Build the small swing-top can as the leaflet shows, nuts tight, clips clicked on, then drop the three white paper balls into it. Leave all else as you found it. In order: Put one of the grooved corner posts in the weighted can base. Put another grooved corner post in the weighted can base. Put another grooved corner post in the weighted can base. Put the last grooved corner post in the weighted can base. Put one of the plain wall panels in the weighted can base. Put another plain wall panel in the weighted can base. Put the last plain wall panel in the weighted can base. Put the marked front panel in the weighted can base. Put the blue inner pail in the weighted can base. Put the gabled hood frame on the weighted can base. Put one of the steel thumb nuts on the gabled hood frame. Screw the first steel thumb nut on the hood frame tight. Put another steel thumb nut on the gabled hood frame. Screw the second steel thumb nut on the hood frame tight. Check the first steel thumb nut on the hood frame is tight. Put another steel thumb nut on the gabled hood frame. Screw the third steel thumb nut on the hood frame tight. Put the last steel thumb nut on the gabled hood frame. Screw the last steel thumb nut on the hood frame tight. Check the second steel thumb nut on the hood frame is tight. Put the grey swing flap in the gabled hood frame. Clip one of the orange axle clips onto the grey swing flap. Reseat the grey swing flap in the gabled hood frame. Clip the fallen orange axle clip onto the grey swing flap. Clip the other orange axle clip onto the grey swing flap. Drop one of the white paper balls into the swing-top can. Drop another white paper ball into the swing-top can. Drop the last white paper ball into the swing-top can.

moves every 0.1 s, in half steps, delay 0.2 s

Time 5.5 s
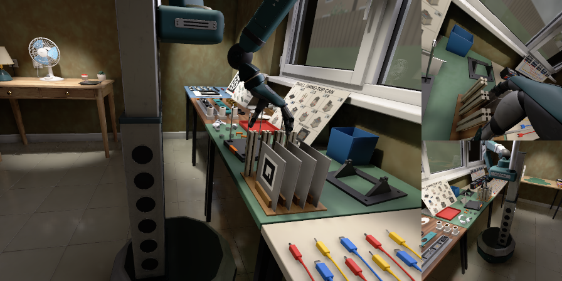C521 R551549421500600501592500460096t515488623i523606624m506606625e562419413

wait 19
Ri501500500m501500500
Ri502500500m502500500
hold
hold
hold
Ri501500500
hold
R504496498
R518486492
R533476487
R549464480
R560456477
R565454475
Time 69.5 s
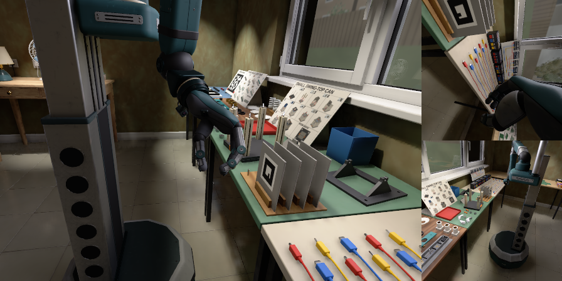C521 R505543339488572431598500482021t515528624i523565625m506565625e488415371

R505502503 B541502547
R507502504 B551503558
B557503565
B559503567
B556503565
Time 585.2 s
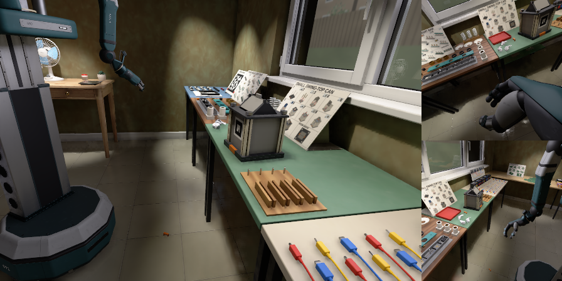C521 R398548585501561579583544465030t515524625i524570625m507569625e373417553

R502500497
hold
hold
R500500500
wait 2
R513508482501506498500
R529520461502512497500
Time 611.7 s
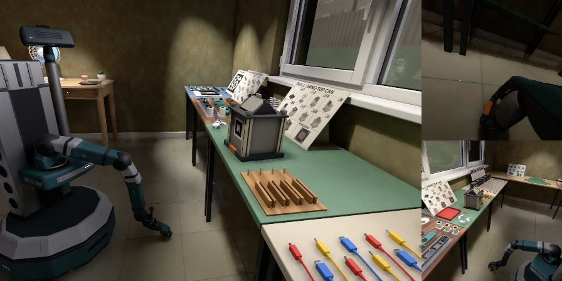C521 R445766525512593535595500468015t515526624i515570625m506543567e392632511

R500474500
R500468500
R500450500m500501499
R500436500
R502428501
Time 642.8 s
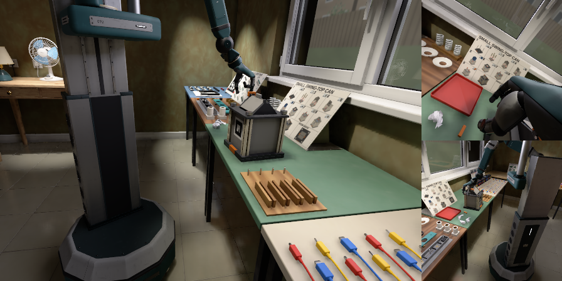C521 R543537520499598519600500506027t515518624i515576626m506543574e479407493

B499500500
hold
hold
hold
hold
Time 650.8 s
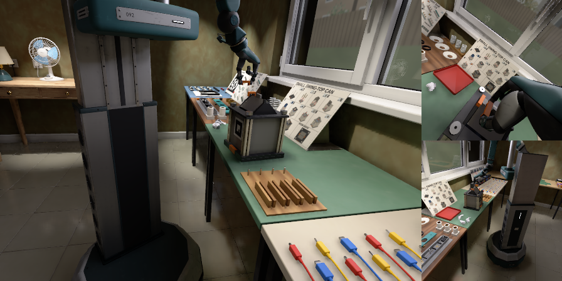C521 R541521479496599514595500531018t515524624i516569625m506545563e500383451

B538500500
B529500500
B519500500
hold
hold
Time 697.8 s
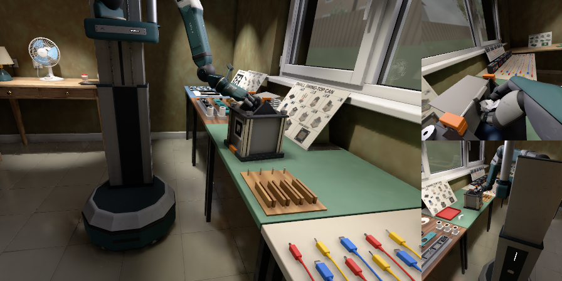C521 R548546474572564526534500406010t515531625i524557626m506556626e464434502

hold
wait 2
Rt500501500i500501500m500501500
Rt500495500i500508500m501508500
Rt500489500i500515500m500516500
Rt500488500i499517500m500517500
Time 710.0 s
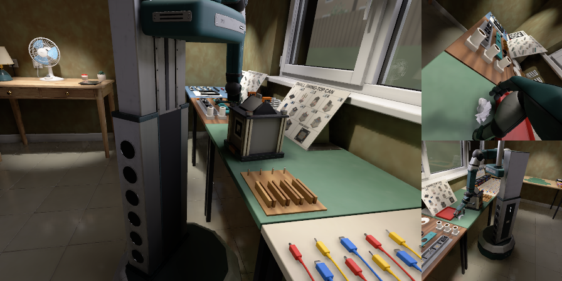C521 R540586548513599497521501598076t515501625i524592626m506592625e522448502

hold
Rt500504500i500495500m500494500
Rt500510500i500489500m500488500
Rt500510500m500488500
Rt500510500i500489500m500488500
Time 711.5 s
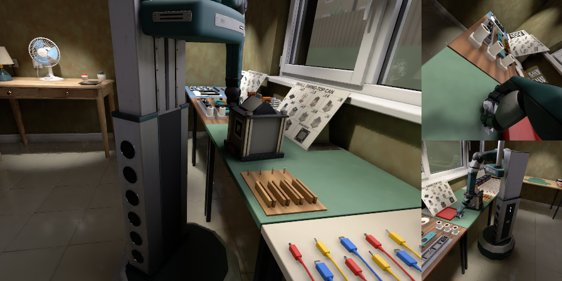C521 R539590548513599497521500598012t516533622i523560624m506560624e522452502

Rt500502500i500497500m500496500
Rt499498501i500499500m500498500
Rt499497502i500499501m500498501
Rt499497502i500500501
Rt499491503i501510502m500510502
Ri501510501
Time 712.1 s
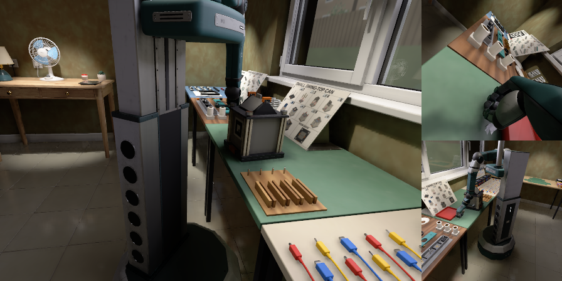C521 R540590548513599497521500598001t516539621i523554624m507555623e522452502

hold
hold
hold
Rt500499500
hold
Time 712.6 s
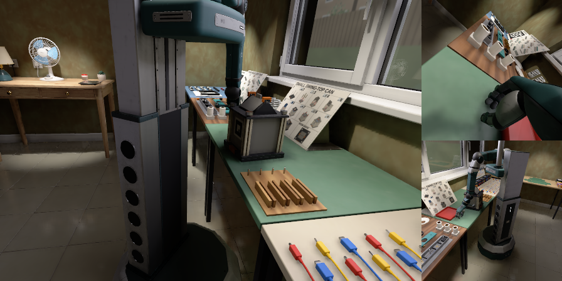C521 R540590548513599497521500598018t515530624i524564625m506564625e522452502

hold
R500488500
R500470500
R502452497
R505442491500502500500t500496500i500504500m500503500
R512442479500506500500t500484500i500516500m500515500
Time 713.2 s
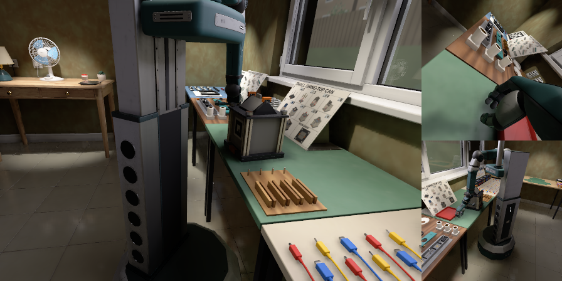C521 R540586548513599497521500598020t515530624i524564625m506564625e522449502

R520450465500508500500t500475500i500525500m500524500
R528458456500510500500m500521500
R530462453498510499500
R528470460498508499500
R521480468500508500500
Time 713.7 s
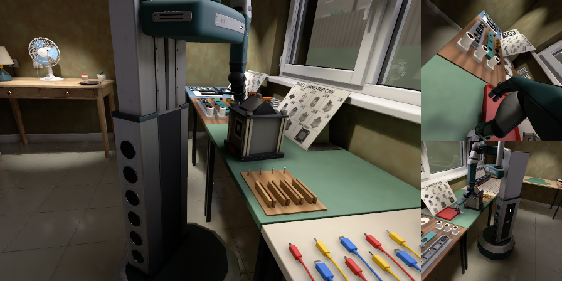C521 R543573541513599497526500597061t515509625i524586626m507585625e526433500

R514488480
hold
hold
hold
hold
hold
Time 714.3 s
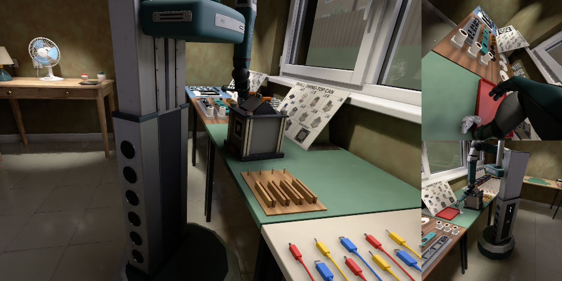C521 R548568535513599496531499595070t515504624i524589625m507589625e530428498

hold
R500510496498494496500t500505500i500495500m500495500
R500522488497486489500
R501534482496480484500t500505500i500495500m500495500
R502542480495476481500t500501500i500499500m500499500
R503544483497480482500t500505500i500498500m500498500
R501544487498486487500t500503500i500498500
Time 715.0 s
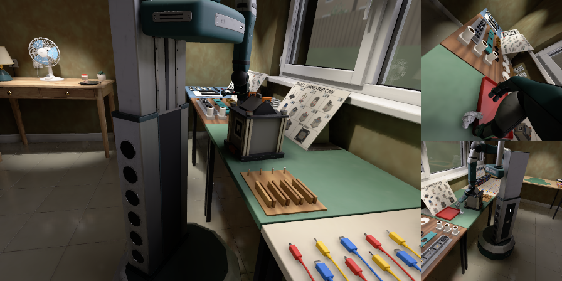C521 R548571533519598496524500597062t515508624i524585625m507585625e531432498

R500544493t500503500m500498500
R499544497499498497500t500499500i500499500m500499500
R500542500t501500500
R500540500t501500500
R500524500t500501500
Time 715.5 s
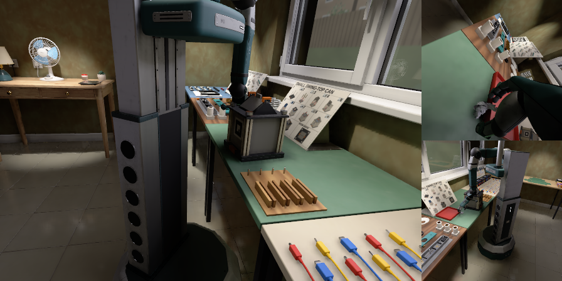C521 R549583530530595496511501599056t515511624i524583625m506583625e531445498

hold
R498500499500500500500t499500500
Rt500506500i500494500m500494500
Rt500512500i500488500m500488500
Rm500488500
Rt500511500i500488500m500488500
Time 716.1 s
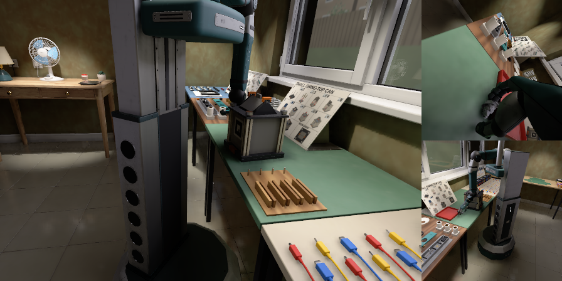C521 R549590530531595496511500599054t515512624i523582625m506581625e531450498

Rt500509500i500495500m500495500
Rt500503500i500495500m500495500
Rt500504500i500496500m500497500
Rt500502499i500498500m500497499
Rt500505499i500497500m500497499
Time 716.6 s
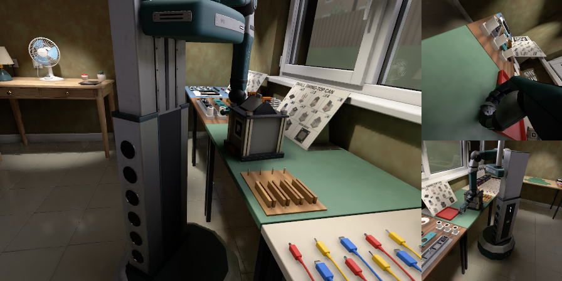C521 R549590530531595496511500599026t515526625i523568625m506568626e531450498

R500502500m500497499
hold
Rt500503499i500498499
Rt500504499i500497499m500497499
R501498498t500505499
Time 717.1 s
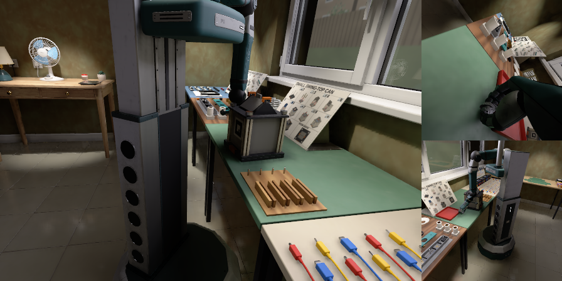C521 R549590530531595496511500599020t516529624i523565625m506564625e531450498

R501486498t500505499m500497499
R500470500t500503500m500498500
R500446500t500501500m500499500
R502426501
R502414501m500499500
R500406500
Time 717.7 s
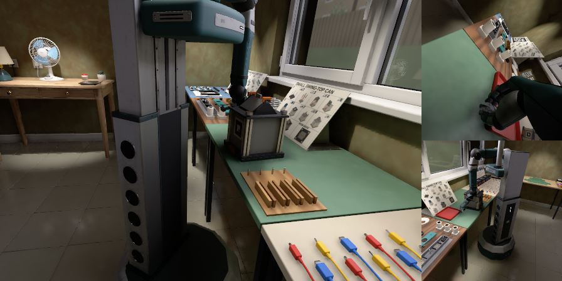C521 R549583530531595496511500599015t516532624i523563625m506562625e531444498

R503402499
R507404495501504503500t499500500
R518408485504512505500
R529418473508520507500t500499500
R539438465508528509500
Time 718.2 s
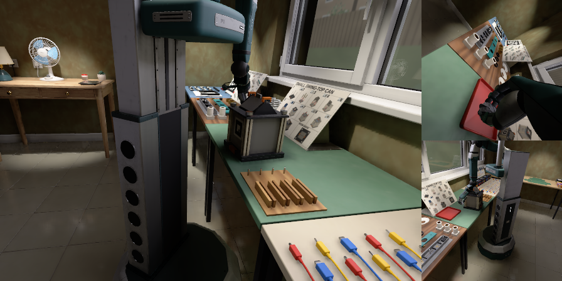C521 R549560530531595496511500599016t516532624i523563625m506562625e530418495

R544458461510532510500i500500501m500500501
R547474458513532510500
R548484456513534510500
R547492455513534510500t500501500
R547494455514532508500m500499499
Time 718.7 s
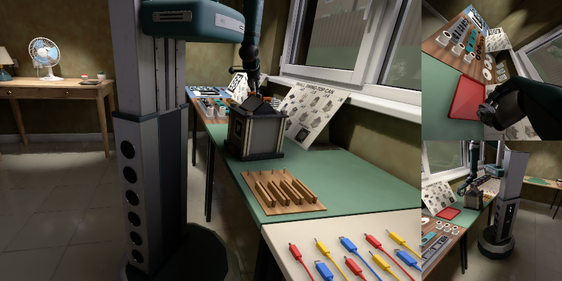C521 R559542521521598499537493593018t515530624i523563626m507562626e535404486

R547494455514532508500
R547492455514532508500
R545492454514532508500
R543494453514532508500
R543494453517532507500
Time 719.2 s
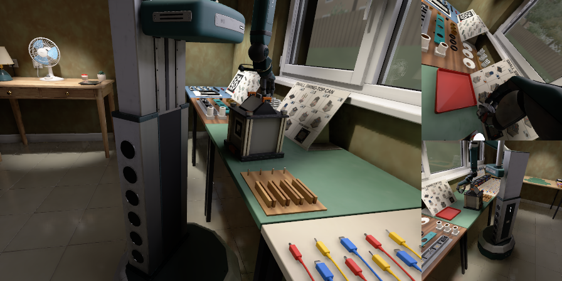C521 R571540510513599507565486575017t515530624i523563626m506561625e544404478

R541494452517532507500
R541494450518532506500
R537494448516532505500
R536494447518532506500
R536494447518532506500
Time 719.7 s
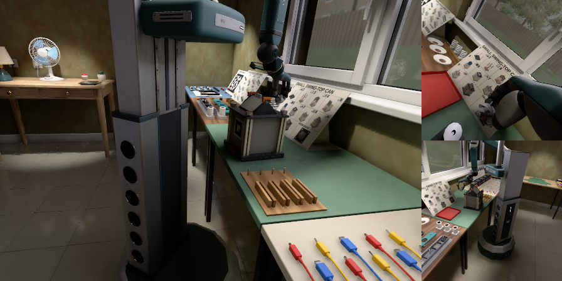C521 R581538499510598517584483552017t515530624i523563626m507561625e552404469

R534494446518532506500
R532494445519532504500
R530494444517530503500
R527494442517530503500
R525494441519532504500
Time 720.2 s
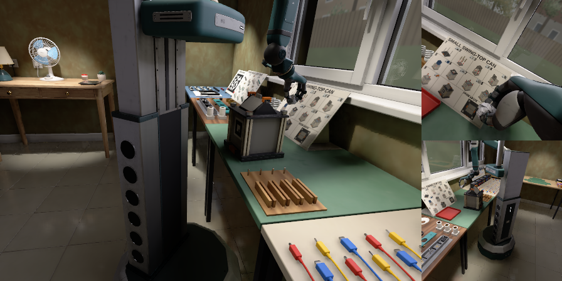C521 R590537486512595530596481521017t515530624i523563626m507561625e559405460

R526494439520532502500
R523494440520530502500
R523494440521530500500
R520494438521530500500
R518494437521530500500
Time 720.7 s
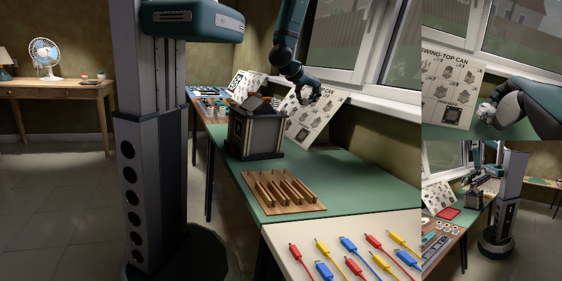C521 R598535469521588544598484486017t515530624i523563626m507561625e564406449

R519494435519530499500
R519496435519530499500
R518496437522530499500
R518494437523530497500
R517494434521530496500
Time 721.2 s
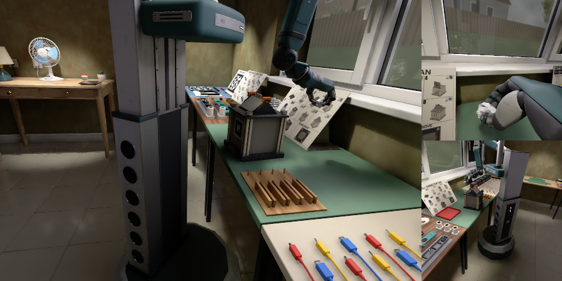C521 R603533455533579551590489459017t515530624i523563626m507561625e568409438

R516496436521528496500
R514496448518524497500
R510496462513516498500
R506498478505508499500
hold
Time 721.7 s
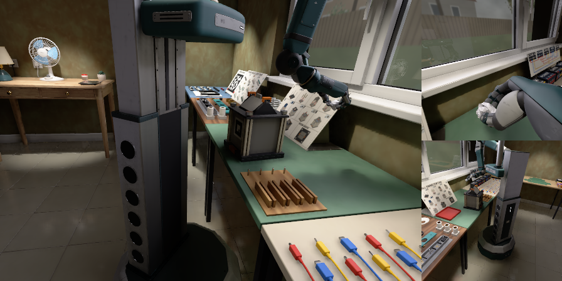C521 R609531439550567555575498434017t515530624i523563626m507561625e570411427

hold
R500500500500500500500
B500500499
B500500492
B500500479
R499500497 B499500465
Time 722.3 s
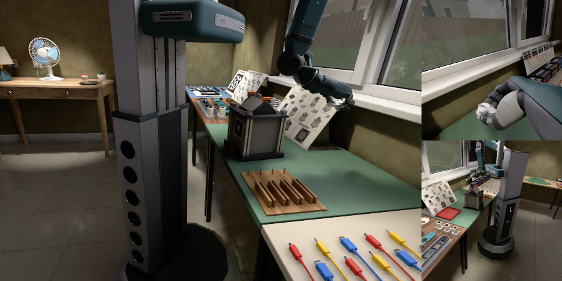C521 R610531435553565555572500430017t515530624i523563626m507561625e570411425

B499500452
R499498497 B500500442
B501500434
R501500498500500500500 B501500429
B501500427
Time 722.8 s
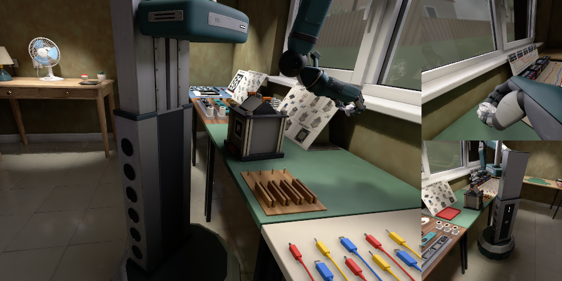C521 R609530416561565546561500420017t515530624i523563626m507561625e568411411

B501500429
B501500434
B501500442
B501500452
B501500464
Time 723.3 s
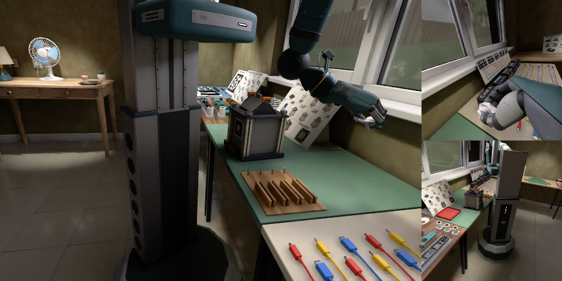C521 R600530381571565529537500407017t515530624i523563626m507561625e560411388

B501500478
R501500503 B500500492
B495500500
B487500502
B478500504
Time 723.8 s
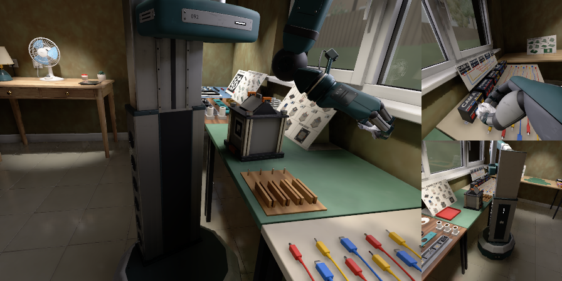C521 R594530367574565520526500404017t515530624i523563626m507561625e554411379

B469500507
B461500508
B454499508
B448499508
B442499506
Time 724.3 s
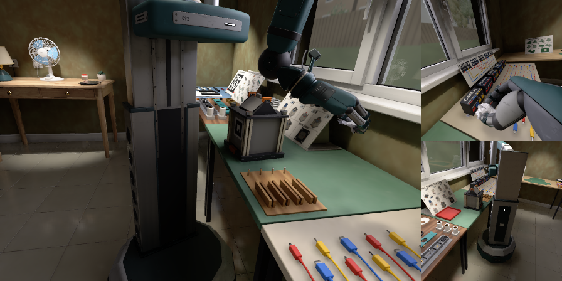C521 R586531377574565519525500403017t515530624i523563626m507561625e547411389

B437498505
B434498505
B432498502
B430498501
B430498500
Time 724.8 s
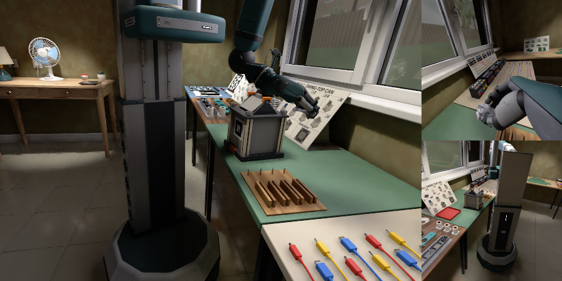C521 R570530406574565520527500404017t515530624i523563626m507561625e530411418

B431499498
B433499497
B437499498
B441499498
B446499497
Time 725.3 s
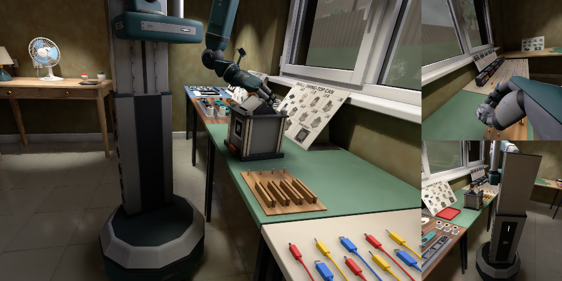C521 R551530435574565520527500404017t515530624i523563626m507561625e510411450

B452499498
B459499498
B467499497
B475499497
B483499498
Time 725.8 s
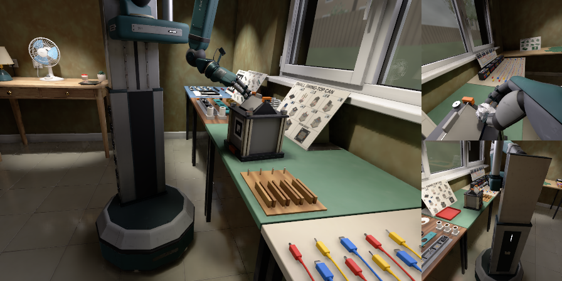C521 R535530461574565520527500404017t515530624i523563626m507561625e495411474

B491499499
hold
hold
hold
hold
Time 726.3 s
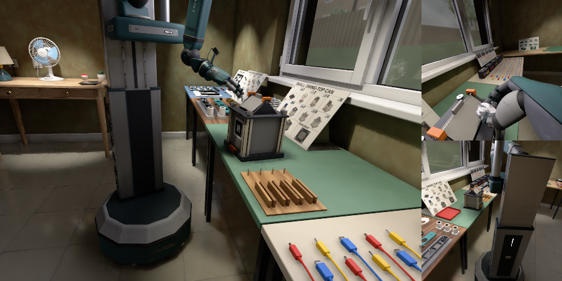C521 R529530468574565520526500403017t515530624i523563626m507561625e490411480

hold
hold
hold
hold
B500500500
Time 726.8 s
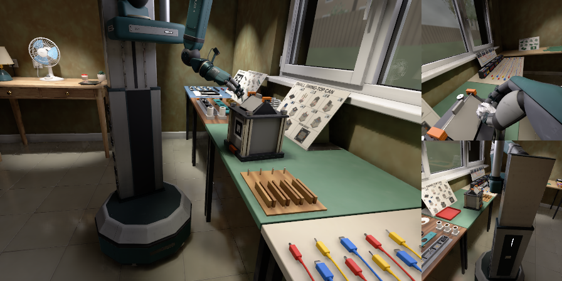C521 R530530469574565520526500404017t515530624i523563626m507561625e491411480

hold
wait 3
R517512503500498500500
R532524505501496498500
R525520505
R508506502500498500500
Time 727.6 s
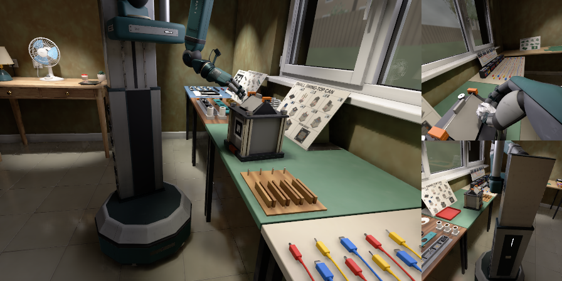C521 R532532469574564521528500404017t515530624i523563626m507561625e491412480

hold
hold
hold
hold
hold
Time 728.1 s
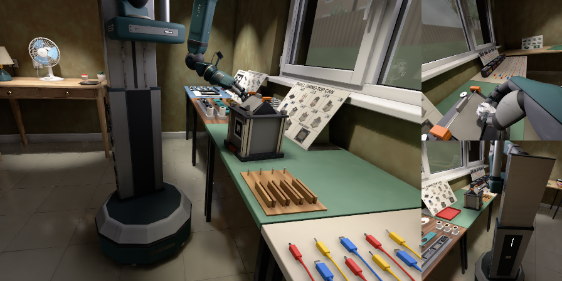C521 R534534470573564522529500404017t515530624i523563626m507561625e493415481

hold
R518516506500496500500
R535532511500494500500
R540534511500494500500
R535530511500494500500
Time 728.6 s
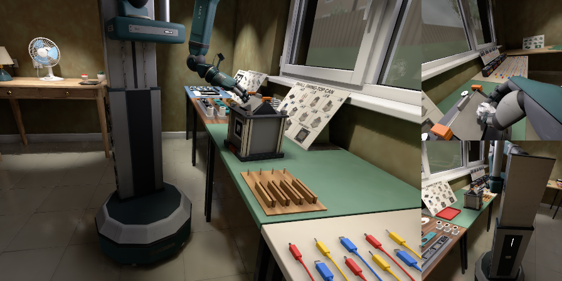C521 R537536470573564523530500405017t515530624i523563626m507561625e493416482

R531526511500494500500
R527526509500496500500
R527526509500496500500
R526522508500496500500
R515514506
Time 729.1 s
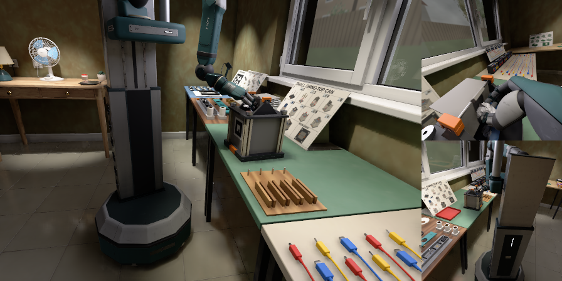C521 R546544473572564527535500406017t515530624i523563626m506561625e497424485

hold
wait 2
Rt500499500i500500499m500501500
Rt500495501i501505500m500506501
Rt500490500i501510500m500512500
Rt500489500i500512500m500513500
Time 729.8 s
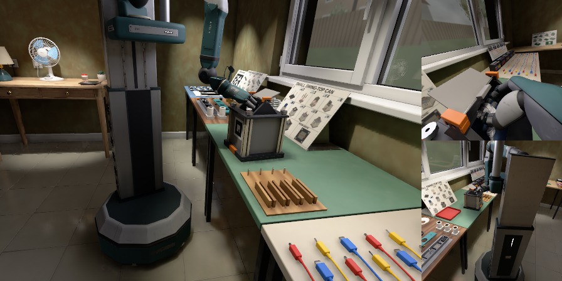C521 R549547475571564528536500407017t515530624i523563626m507562625e498427486

Ri500508500m500509500
Rm500508500
R502498497m500508500
Rm500509500
Rm500510501
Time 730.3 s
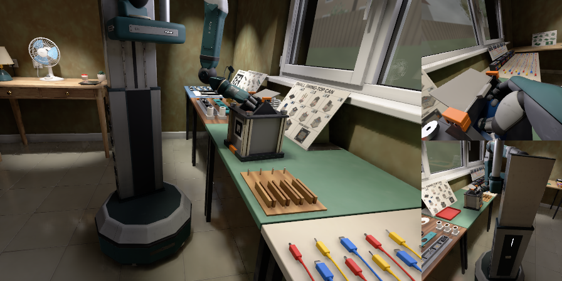C521 R549547475571564528536500407039t515519624i524575625m507570625e499427486

R502498497m499511501
Rm499512501
Rm499512500
Rm499512500
R510502503
